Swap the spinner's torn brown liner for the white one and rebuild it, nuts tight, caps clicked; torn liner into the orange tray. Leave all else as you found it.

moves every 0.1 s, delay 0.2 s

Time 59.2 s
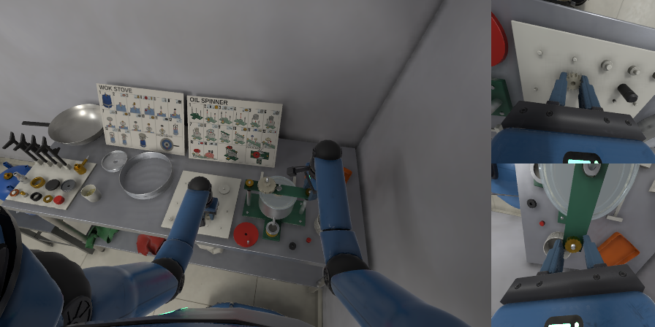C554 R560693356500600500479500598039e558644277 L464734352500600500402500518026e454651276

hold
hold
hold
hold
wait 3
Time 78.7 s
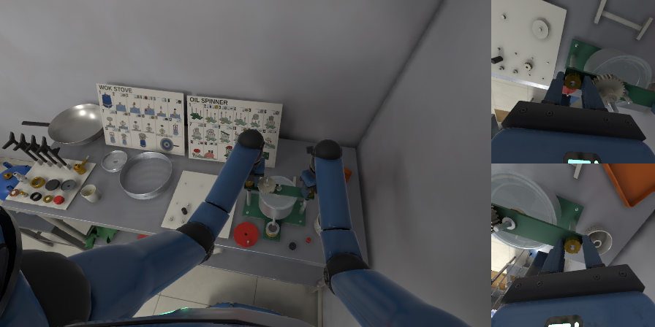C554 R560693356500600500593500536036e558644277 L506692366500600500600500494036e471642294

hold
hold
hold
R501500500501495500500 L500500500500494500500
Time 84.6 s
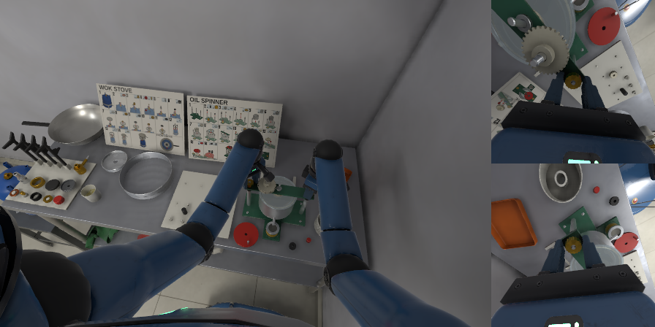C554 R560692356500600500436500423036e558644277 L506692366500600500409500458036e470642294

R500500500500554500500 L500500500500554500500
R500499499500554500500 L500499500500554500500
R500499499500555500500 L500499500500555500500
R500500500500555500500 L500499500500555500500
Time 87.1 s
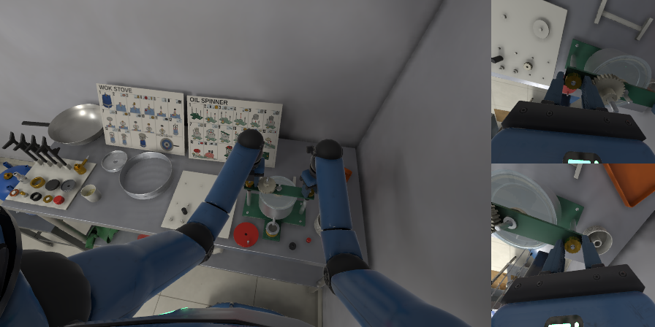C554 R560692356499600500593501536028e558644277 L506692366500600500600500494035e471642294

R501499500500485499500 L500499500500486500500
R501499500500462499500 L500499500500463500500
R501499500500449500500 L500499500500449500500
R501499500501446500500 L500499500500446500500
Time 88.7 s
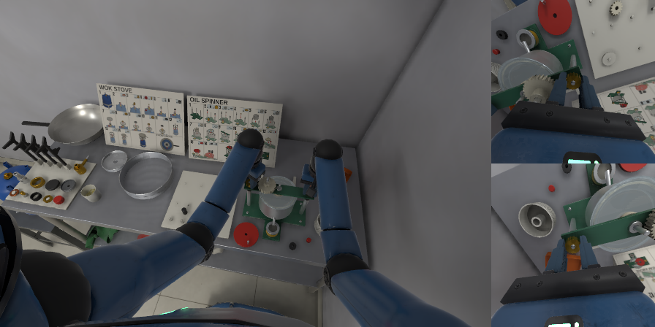C554 R560692356500600500402500517027e558644277 L506692366500600500418500557027e471642295

R501499500500445500500 L500499500500445501500
R501499500500445500500 L500499500500445501500
R500499500500445500500 L500499500500445501500
R500499500500445500500 L500499500500445501500
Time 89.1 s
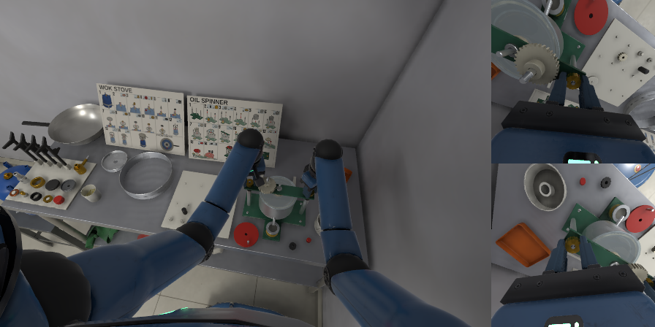C554 R560692356500600500422500438027e558644277 L506692366500600500403500477027e471642295

R500499500500445500500 L500499500500445501500
R501499500500445500500 L500499500500445501500
R501499500500445500500 L500499500500445501500
R501499500500445500500 L500499500500446501500
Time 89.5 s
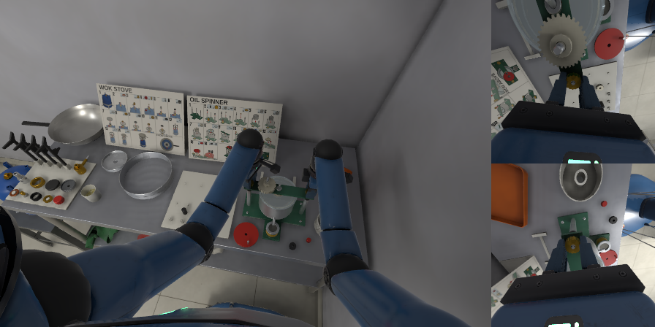C554 R560692356500600500495500400027e558644277 L506692366501600500453500412027e470642294

R500499500500445500500 L500499500500446501500
R500499500500446500500 L500499500500445501500
R501499500500460500500 L500499500500460501500
R501499500500483500500 L500499500500483500500
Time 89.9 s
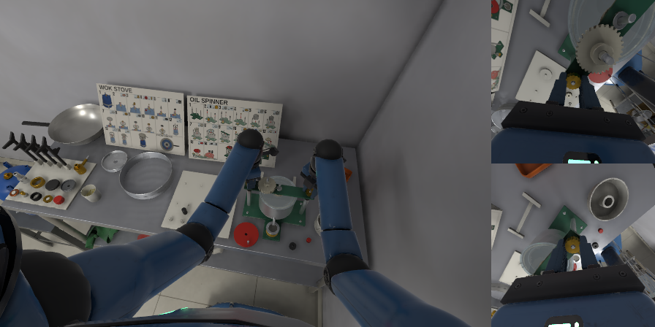C554 R560692356500600500571500430027e558644277 L506692366500600500535500406027e471642294

hold
hold
R501499500500500500510 L500499500500500500510
R501499500500500500509 L500499500500500500509
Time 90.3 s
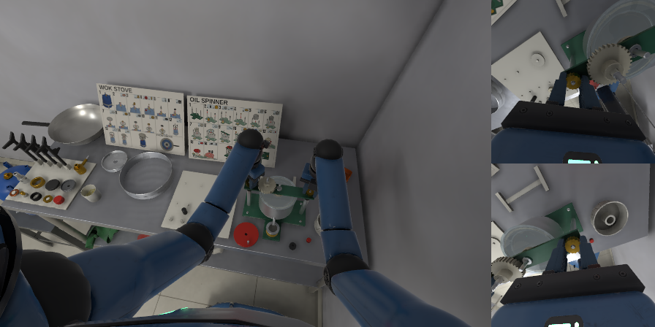C554 R560692356500600500592500460027e558644277 L506692366500600500566500425027e471642294

hold
hold
hold
hold
R499500499500506500500 L500500499500505500500
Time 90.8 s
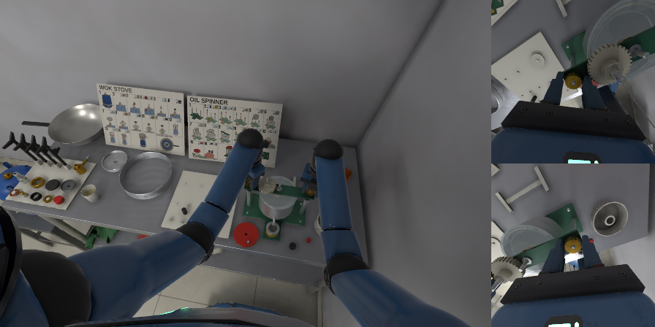C554 R560692356500600500592500460036e558644277 L506692366500600500566500425037e471642294

R499500499500526500500 L500500499500526500500
R500500500500545500500 L500500499499546500500
R500500500500553500500 L500500500499553500500
R500500500500555500500 L500500500500554500500
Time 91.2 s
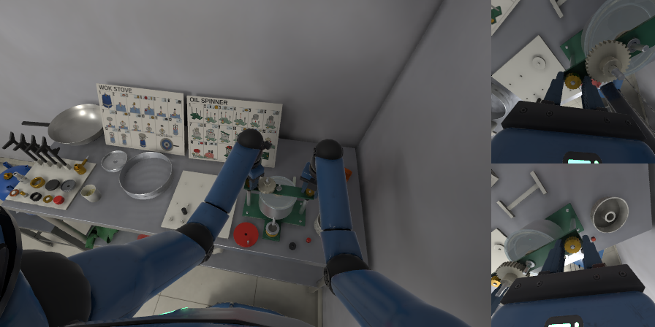C554 R560692356500600500583500444036e558644277 L506692366500600500552500414036e471642294

R500500500500555500500 L500499500500555500500
R500500500500555500500 L500499500500555500500
R500499499500555500500 L500500500500554500500
R499499499500554500500 L499500499500555500500
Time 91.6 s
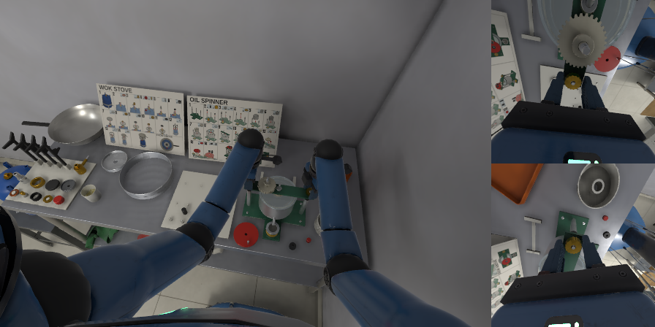C554 R560692356500600500515500401036e558644277 L506692366500600500472500404036e471642295

R499500500500554500500 L499499499500555500500
R500500500500555500500 L500499500499554500500
R500500500500555500500 L500500500499554500500
R500500500500554501500 L500500500500555499500
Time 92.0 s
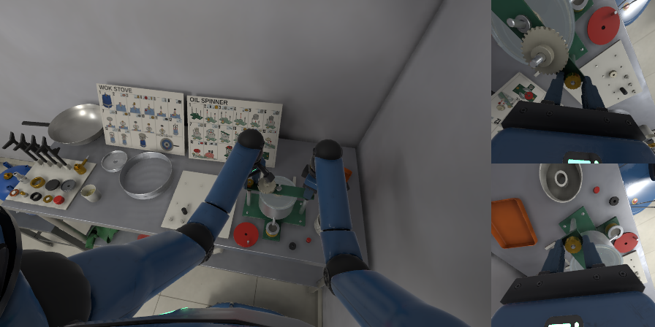C554 R560692356500600500436500423036e558644277 L506692366500600500409500458036e471642294

R500499500500555501500 L500500500500555499500
R500499499500555500500 L500500500500555500500
R500500499500555500500 L500499500500555500500
R500500500500555500500 L500499499500555500500
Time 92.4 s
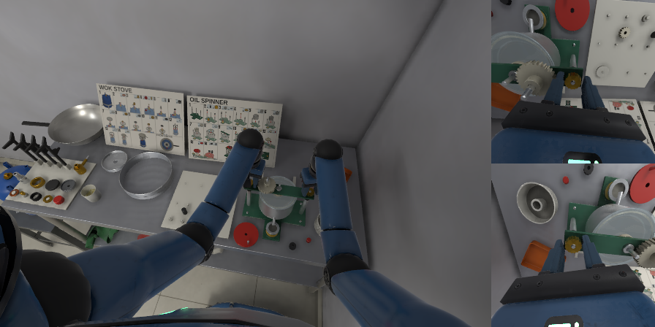C554 R560692356500600500400500498036e558644277 L506692366500600500408500540036e470642294

R500499500500554500500 L500500499500554500500
R500499500500554500500 L500500500500554500500
R500500500500555500500 L500500500500555500500
R500500500500555500500 L500499500500555500500
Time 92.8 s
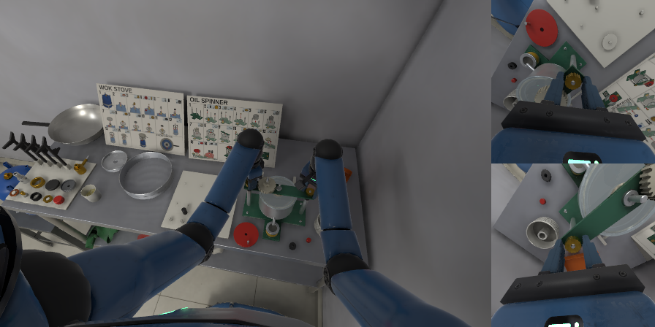C554 R560692356500600500432500573036e558644277 L506692366500600500469500595036e471642294

R500500500500554500500 L500500500500554500500
R500500499501554500500 L500500500500554500500
R500499499501555500500 L500499499500555500500
R500499500500555500500 L500499499500555500500
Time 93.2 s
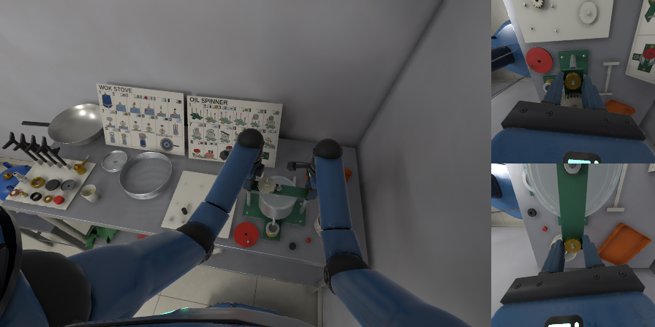C554 R560692356500600500510500600036e558644277 L506692366500600500550500586036e471642294

R500500500500554500500 L500500500500554500500
R500500500500549500500 L500500500500549500500
R500500500500529500500 L500500500500529500500
R500499500500509500500 L500500500500509500500
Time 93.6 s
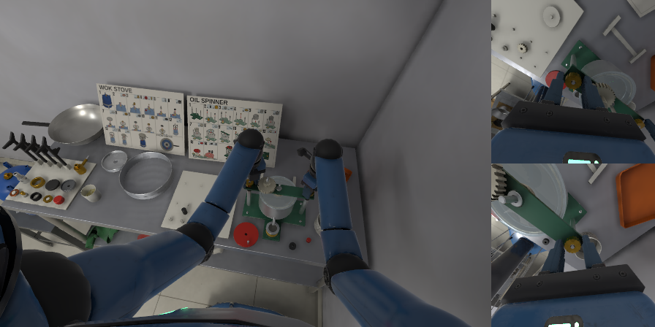C554 R560692356500600500581500559036e558644277 L506692366500600500598500520036e471642294

hold
hold
R500500499500500500464 L500499499500500500464
hold
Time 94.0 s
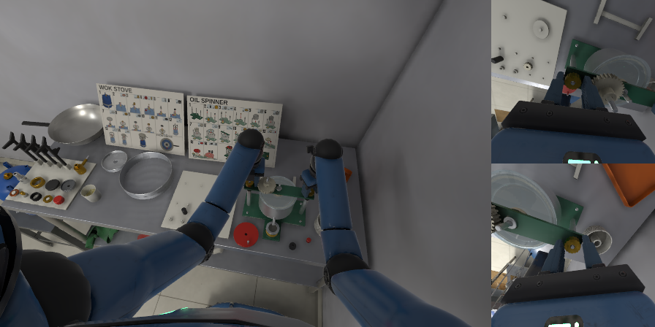C554 R560692356500600500593500536036e558644277 L506692366500600500600500494036e471642294

R500500500 L500500500
hold
hold
hold
R500500500500494500500 L500499500500494500500
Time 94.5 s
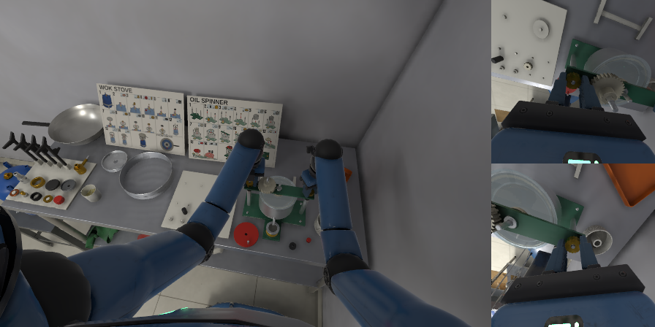C554 R560692356500600500593500536027e558644277 L506692366500600500600500494027e471642295

R500499500500474500500 L500499500500474500500
R500499500500455500500 L500499500500455500500
R500499500500447500500 L500499500500447500500
R500499500500445500500 L500499500500445500500
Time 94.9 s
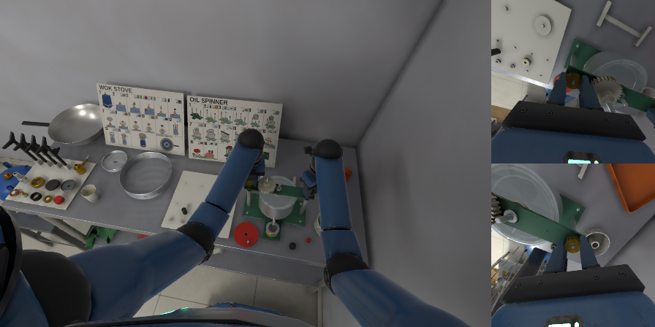C554 R560692356500600500585500552027e558644277 L506692366500600500599500511027e471642294

R500499500500445500500 L500499500500445500500
R500499500500445500500 L500499500500445500500
R500498500500445500500 L500498500500445500500
R500498500500445500500 L500498500500445501500
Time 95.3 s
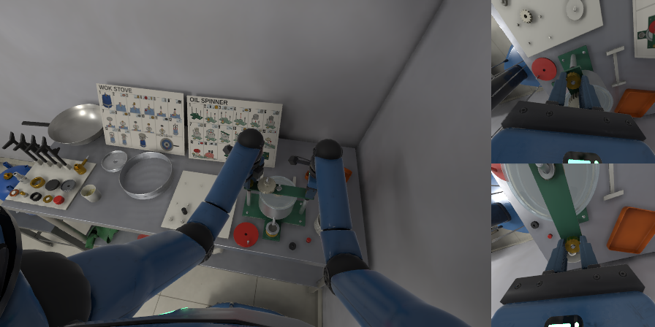C554 R560692356500600500519500598027e558644277 L506692366500600500558500581027e471642294

R500498500500446500500 L499498500500446501500
R500498500500446500500 L499498500500446500500
R500498500500445500500 L499498500500445501500
R500498500500445500500 L500498500500445501500
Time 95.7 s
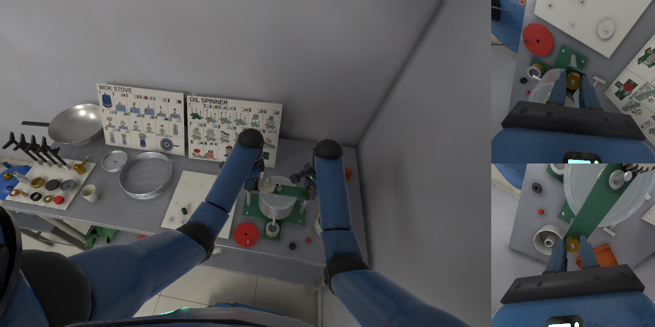C554 R560692356500600500439500579027e558644276 L506692365500600500478500598027e471642294

R500498500500445500500 L500498499500445501500
R500498500500445500500 L500498499500445501500
R501498500500446500500 L500497499500446501500
R501497500500445500500 L500497499500445501500
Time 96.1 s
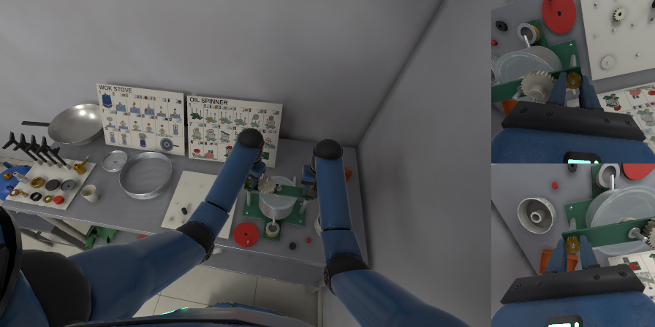C554 R560692356500600500400500507027e558644277 L506692366500600500412500548027e471642294

R501497500500445500500 L500497499500445501500
R501497500500446500500 L500497499500446501500
R501497500500446500500 L500497499500445501500
R501497500500445500500 L500497499500445501500
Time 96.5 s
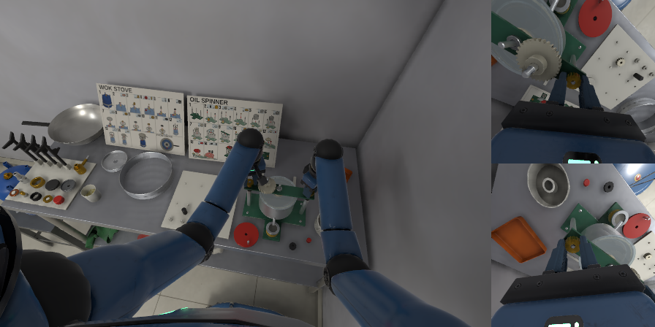C554 R560692356500600500429500430027e558644276 L506692365501600500406500466027e471642294

R501497500500445500500 L500497499500446501500
R501497500500445500500 L500497499500445501500
R501497500500445500500 L500497499500445501500
R501496500500445500500 L500499499500445500500
